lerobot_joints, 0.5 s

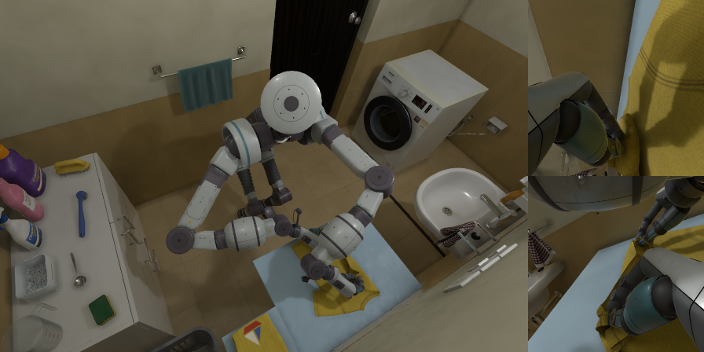R joints 87 56 -71 135 22 -37 115, 599 34 838, 1 86 -51, 100 1 3, 0, tips 21 52 153, 29 69 155, 6 64 155. L joints 134 5 -114 85 47 -110 65, 828 12 846, 0 82 -57, -99 -8 -12, 0, tips 17 -46 153, 26 -62 154, 6 -63 154. Torso joints 283. Base. Camera 864 -553 2055, -48 32 -82, 48 88 6
{"right_j1.pos": 86.6, "right_j2.pos": 55.6, "right_j3.pos": -71.5, "right_j4.pos": 135.1, "right_j5.pos": 22.1, "right_j6.pos": -37.0, "right_j7.pos": 115.5, "right_grip.pos": 0, "right_thumb_x.pos": 21.0, "right_thumb_y.pos": 52.0, "right_thumb_z.pos": 153.3, "right_index_x.pos": 29.5, "right_index_y.pos": 69.2, "right_index_z.pos": 154.8, "right_middle_x.pos": 5.7, "right_middle_y.pos": 64.1, "right_middle_z.pos": 154.9, "left_j1.pos": 133.7, "left_j2.pos": 5.4, "left_j3.pos": -114.1, "left_j4.pos": 85.0, "left_j5.pos": 47.1, "left_j6.pos": -110.2, "left_j7.pos": 64.8, "left_grip.pos": 0, "left_thumb_x.pos": 16.6, "left_thumb_y.pos": -46.2, "left_thumb_z.pos": 152.9, "left_index_x.pos": 26.0, "left_index_y.pos": -61.9, "left_index_z.pos": 154.1, "left_middle_x.pos": 5.8, "left_middle_y.pos": -63.3, "left_middle_z.pos": 154.5, "t1.pos": 283.4, "forward.pos": 0.0, "left.pos": 0.0, "turn_left.pos": 0.0}

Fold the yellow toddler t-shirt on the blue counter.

{"right_j1.pos": 83.6, "right_j2.pos": 53.5, "right_j3.pos": -69.8, "right_j4.pos": 134.2, "right_j5.pos": 18.8, "right_j6.pos": -35.8, "right_j7.pos": 117.3, "right_grip.pos": 0, "right_thumb_x.pos": 25.1, "right_thumb_y.pos": 80.3, "right_thumb_z.pos": 141.1, "right_index_x.pos": 28.9, "right_index_y.pos": 50.5, "right_index_z.pos": 146.9, "right_middle_x.pos": 6.4, "right_middle_y.pos": 54.0, "right_middle_z.pos": 149.3, "left_j1.pos": 133.9, "left_j2.pos": 7.8, "left_j3.pos": -114.3, "left_j4.pos": 87.1, "left_j5.pos": 46.3, "left_j6.pos": -109.9, "left_j7.pos": 64.8, "left_grip.pos": 0, "left_thumb_x.pos": 24.8, "left_thumb_y.pos": -73.9, "left_thumb_z.pos": 142.7, "left_index_x.pos": 28.9, "left_index_y.pos": -45.0, "left_index_z.pos": 146.7, "left_middle_x.pos": 6.7, "left_middle_y.pos": -53.3, "left_middle_z.pos": 149.5, "t1.pos": 283.4, "forward.pos": 0.0, "left.pos": 0.0, "turn_left.pos": 0.0}
